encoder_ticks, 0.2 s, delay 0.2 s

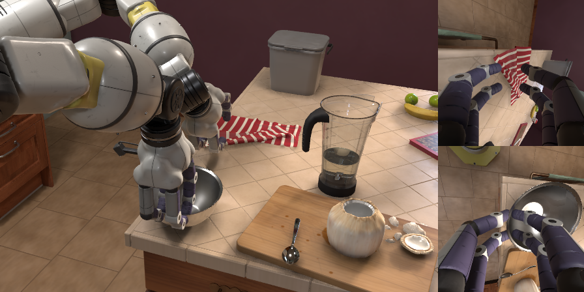R joints 127 12 -124 100 -53 52 173, 642 25 77, 5 20 -98, 26 94 21, 0, tips 30 -10 231, 29 14 232, -29 15 233, -29 -8 231. L joints 113 31 -120 103 -107 107 139, 745 456 89, 21 73 -65, 18 63 76, 48, tips 29 37 235, 29 -37 235, -29 -37 235, -29 37 235. Torso joints 581. Camera 722 -990 816, 2 88 -48, 100 -1 2
3491,2185,637,3185,1444,2640,4013,0,30,-10,231,29,14,232,-29,15,233,-29,-8,231,3329,2406,685,3220,834,3265,3626,48,29,37,235,29,-37,235,-29,-37,235,-29,37,235,581

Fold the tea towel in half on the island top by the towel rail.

3490,2185,636,3187,1442,2637,4014,0,29,9,221,29,-22,213,-29,-19,215,-29,24,213,3326,2464,738,3090,922,3202,3536,49,29,37,235,29,-38,234,-29,-37,235,-29,37,235,582
